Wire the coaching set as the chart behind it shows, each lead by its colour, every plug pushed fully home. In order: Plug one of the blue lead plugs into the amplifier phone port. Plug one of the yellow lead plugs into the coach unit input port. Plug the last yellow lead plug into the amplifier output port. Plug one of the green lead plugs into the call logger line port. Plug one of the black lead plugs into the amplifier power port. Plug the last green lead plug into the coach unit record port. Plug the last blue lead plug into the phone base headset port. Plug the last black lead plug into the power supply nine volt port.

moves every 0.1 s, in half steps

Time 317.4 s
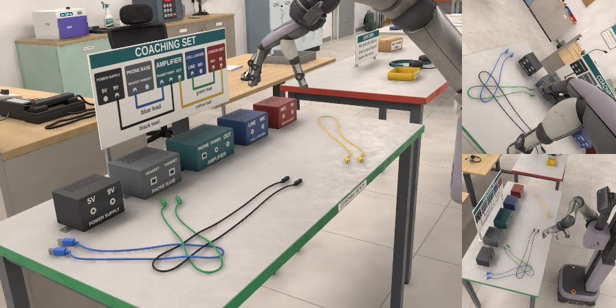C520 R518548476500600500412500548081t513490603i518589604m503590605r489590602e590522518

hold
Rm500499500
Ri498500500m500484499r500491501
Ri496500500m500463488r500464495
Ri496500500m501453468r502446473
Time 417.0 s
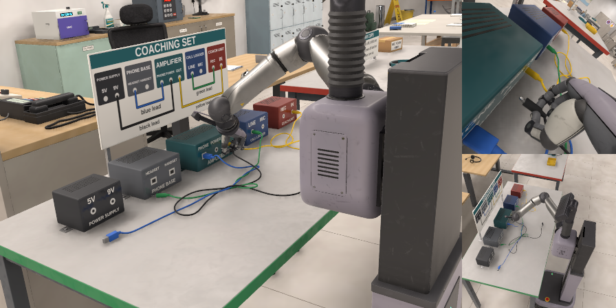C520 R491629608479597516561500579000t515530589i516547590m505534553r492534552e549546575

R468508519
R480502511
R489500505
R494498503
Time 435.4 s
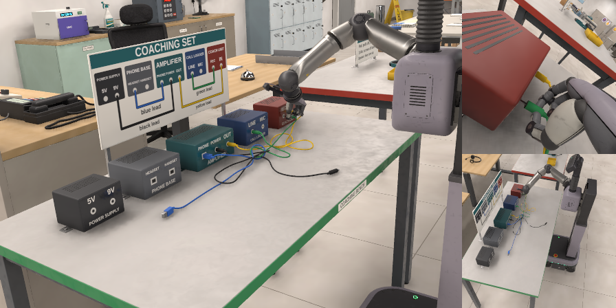C520 R547629694480596517565500576000t514530589i516547590m504534554r492534552e604548676

hold
hold
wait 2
R500498500
R499498501
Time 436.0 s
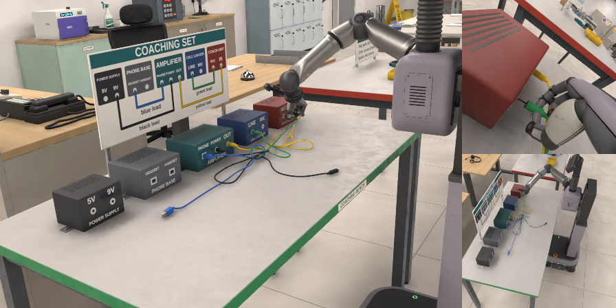C520 R548629694480597517565500576000t514530589i516547590m504534554r492534552e604548676

R496500504500502500500
R494500506
R494500506
R496500504
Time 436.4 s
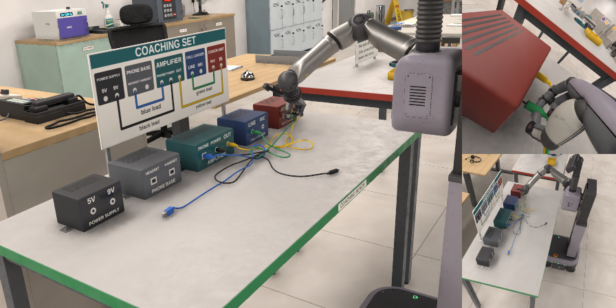C520 R547630695480597517565500576000t514530589i516547590m504534554r492534552e604548676

hold
hold
hold
R490498501500502500500
R483498502
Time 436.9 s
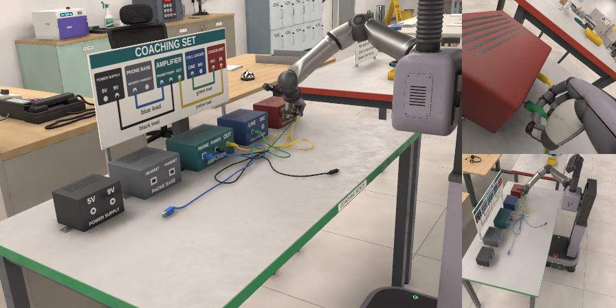C520 R547630695480597517566500576000t514530589i516547590m504534554r492534552e603549676

R476498504500504500500
R473498506500502500500
R472498508
R470500509
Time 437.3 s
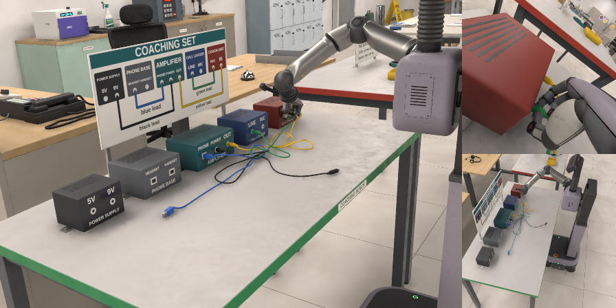C520 R545630696481597517567500574000t512532588i515548591m504534554r492534552e601551675

R473500509
hold
hold
hold
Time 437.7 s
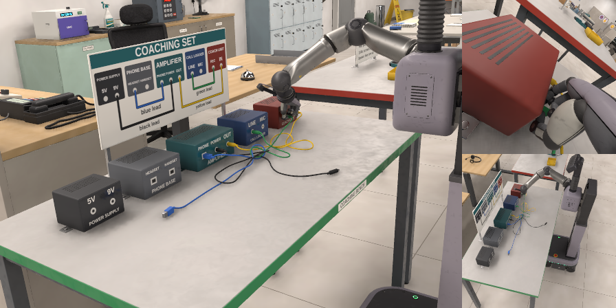C520 R543630696481597517567500574000t511535586i515550592m505535553r492534552e600552674

Rm500499500
Rm500498500
R490496504m500497500
R496496501m500496500
R500498497
R504498496
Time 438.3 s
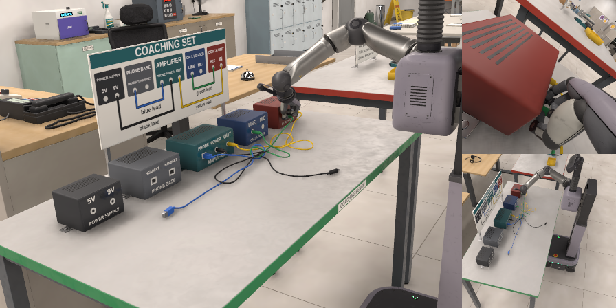C520 R543630696481597517567500574000t511535586i515550592m505532553r492534552e600551674

R506498494
R506498494
Rm500504501
Ri506477475m500506502
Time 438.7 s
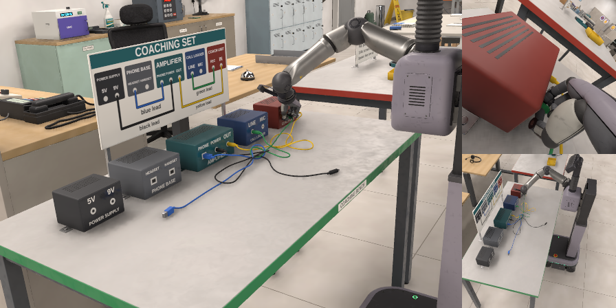C520 R543631696481597517566500575000t514536585i516545593m504532552r492534552e601551674

Rm500507503
Rm500504505
R504492502t505518487i506479478m501500504
R504492504t502508495i502488491m500499503
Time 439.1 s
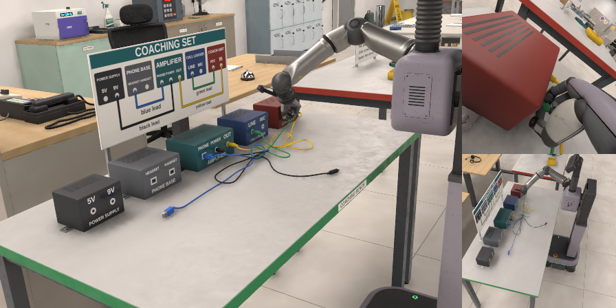C520 R543631695482597516566500575000t514538584i516545594m505538552r492534552e600551674

R505492509t500499500i500499500m500499500
R507492510t500498500i500501500
Rt500497500i500502499
Rt500497500i500503498
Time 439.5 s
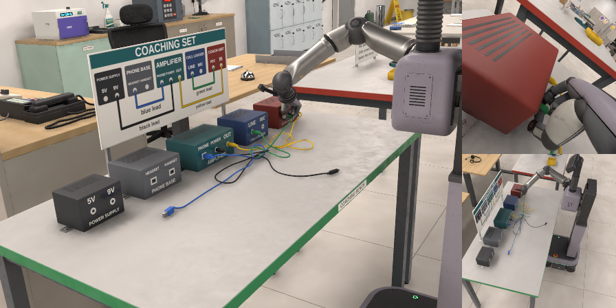C520 R544630696481597517566500575000t513533585i516548595m505537552r492534552e601551675

Rt500490502i499511497m500499503r500500501
Rt501488504i498511496m500499505r500500503
Rt502487505
Rt501495503i500501499m501500505
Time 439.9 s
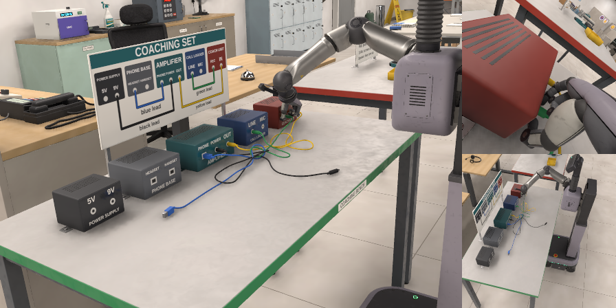C520 R544630697481597517567500575016t514519590i514559591m505536556r492534554e601551675

Ri500499500m501500507r500500502
R500494497t500510498i501491497m500500504r500501500
R502490496t502520492i503483491m500501500r500500498
R509480492t500500501i500502501m500501502r500500501
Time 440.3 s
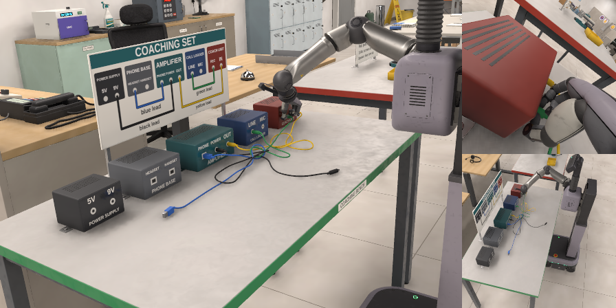C520 R544630697481597517567500575003t514528588i516550588m505536560r492534554e601550675

R517470486t500494502m500500502r500500501
R530456474500496500500t499491503i498509504m500500502
R540450461500490500500t499496501i499504501m500500501
R541452447500476500500t500499500i500501500
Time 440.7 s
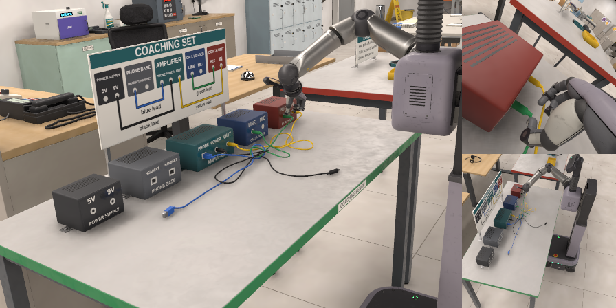C520 R549623693480597517564500577014t514521591i514558592m505537562r492534555e605545675

R537456434500460500500i500499500
R524462424500442500500
R512470420500428500500
R503476422500424500500
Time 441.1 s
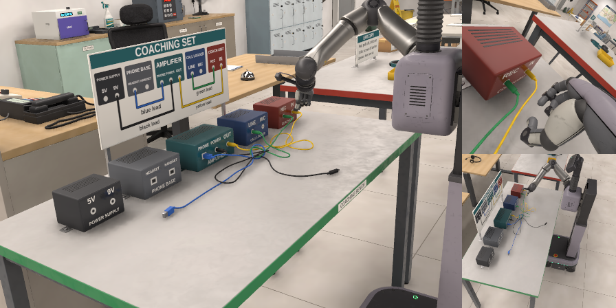C520 R552617681476596509536500593013t514522590i514557592m505537562r492534555e613537676

R499480429499426499500
R498484443499440499500
R498488458500456500500
R498492474500474500500
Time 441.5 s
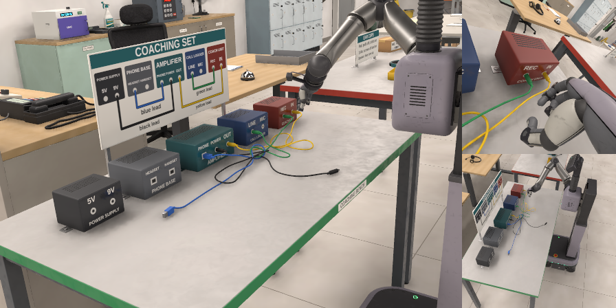C520 R552615672474597501506500600013t514522590i514557592m505537562r492534555e619533676

hold
hold
R500498497
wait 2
Rt500500501i500501501
Rt500496506i499506507
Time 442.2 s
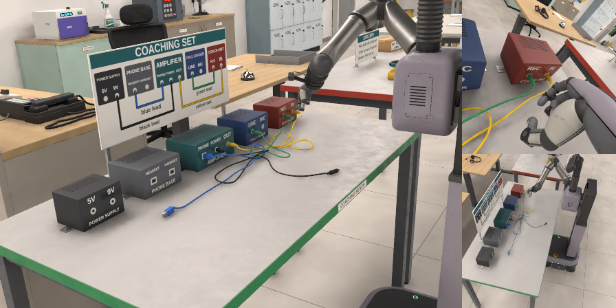C520 R552614671474597500501500600013t514522590i514557592m505537562r492534555e620533676

Rt500486513i498517513
Rt500475513i499526511
Rt500474507i500523504
Rt499482501i501514499
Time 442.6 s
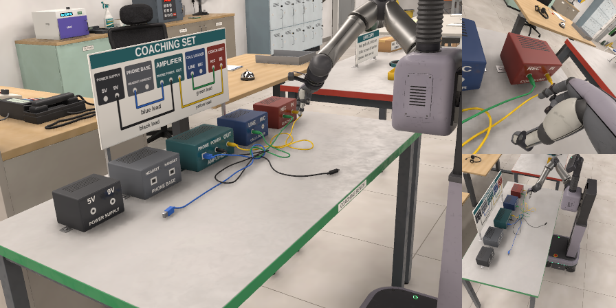C520 R552614671474597500501500600049t514498605i512584605m505537562r492534555e620533676

Rt498491498
hold
hold
R500500497500498500500t500501500i500499500
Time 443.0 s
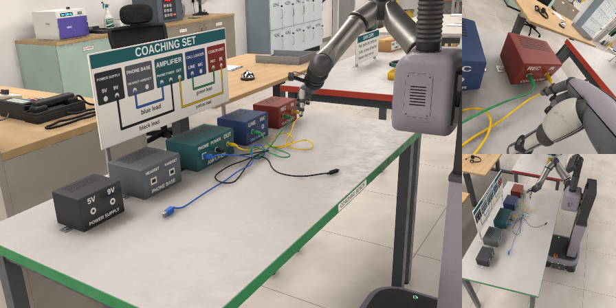C520 R552614671474597500501500600060t512490603i513588604m505537562r492534555e620533676

R496500493500492500500t500514501i499491501
R492502486500482500500t500516501i499488501
R484504474500464500500t500514501i500490500
R475506466500446500500t500512500
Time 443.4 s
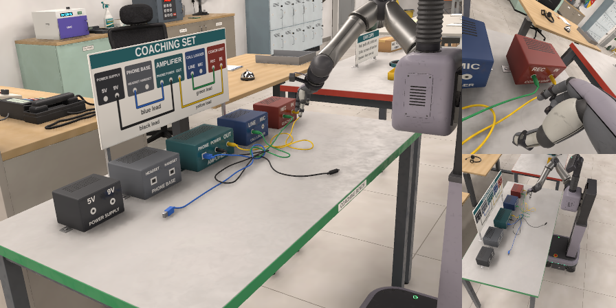C520 R551615669475597498492500600039t513504605i512575606m505537562r492534555e620533676

R468508455500428500500t500514500i500493499
R463508447500416500500t500513500i500490500
R459510443500410500500t500510500i500489500
R457510441499408501500t500502500i500488500
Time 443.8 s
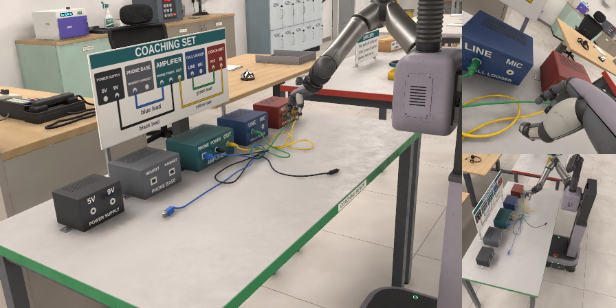C520 R545617661478597487451501587020t513519605i513565606m505537562r492534555e622534678

R460510444500414503500t500502500i500494500
R464508451500422503500t500500499i500498500e498520513
R473506460501440501500t501516496i502486496m500500499r500500499e494514508
R481504471500458500500t500502500i500498500m499500500r500500501
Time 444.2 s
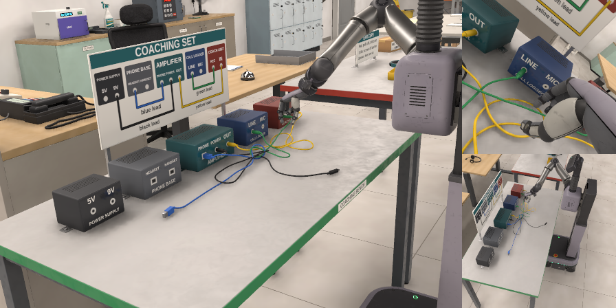C520 R539618653486597479418500557011t513523604i513556605m505537562r492534555e621537680

R489502483500476500500t501513497i502485496m500500499r500500499
R495500491t500494501i499505501m500500501r500500501
Rt500494501
hold
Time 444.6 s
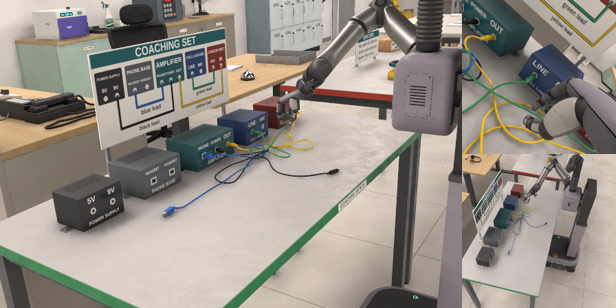C520 R538619651488597477412500548007t513525604i513553604m505537563r492534556e621537680

hold
hold
B500501500
B499506500
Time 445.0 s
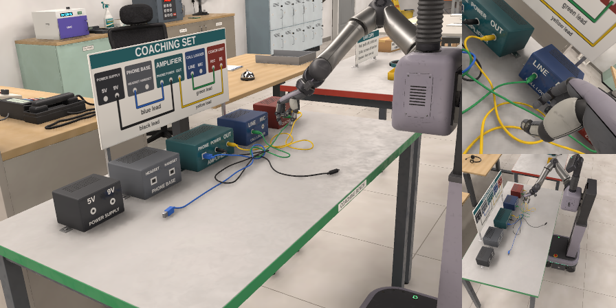C520 R538619650488597477412500548012t513522604i513556605m505537563r492534556e621537680

B497514500
B496523500
B495530500
B494537500
